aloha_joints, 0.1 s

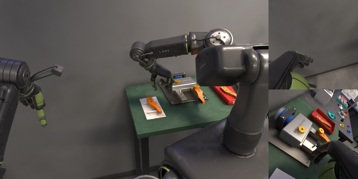R joints 126 5 -124 70 -60 114 -25, 489 -125 97, 0 0 -100, -30 -95 0, 40, tips 15 19 124, 24 74 125, 7 74 125, -10 40 66, -22 39 60. L joints 102 71 -60 101 84 -98 28, 450 383 182, 0 0 -100, -100 0 0, 96, tips 15 12 123, 21 -106 124, 4 -106 125, -13 -107 122, -28 -104 102. Torso joints 274. Base. Camera -126 307 545, 77 -36 -52, -46 -89 -6
[1.782, 1.238, -1.039, 1.767, 1.457, -1.713, 0.484, 1.00, 0.015, 0.012, 0.123, 0.021, -0.106, 0.124, 0.004, -0.106, 0.125, -0.013, -0.107, 0.122, -0.028, -0.104, 0.102, 2.203, 0.096, -2.163, 1.215, -1.053, 1.984, -0.444, 0.41, 0.015, 0.019, 0.124, 0.024, 0.074, 0.125, 0.007, 0.074, 0.125, -0.010, 0.040, 0.066, -0.022, 0.039, 0.060, 0.274, 0.000, 0.000, 0.000]

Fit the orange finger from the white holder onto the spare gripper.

[1.783, 1.237, -1.039, 1.767, 1.458, -1.714, 0.486, 1.00, 0.015, 0.012, 0.123, 0.021, -0.106, 0.124, 0.004, -0.106, 0.125, -0.013, -0.107, 0.122, -0.028, -0.104, 0.102, 2.141, -0.011, -2.148, 1.086, -1.053, 1.992, -0.445, 0.42, 0.015, 0.020, 0.124, 0.024, 0.074, 0.125, 0.007, 0.074, 0.125, -0.010, 0.040, 0.065, -0.021, 0.039, 0.060, 0.274, 0.000, 0.000, 0.000]
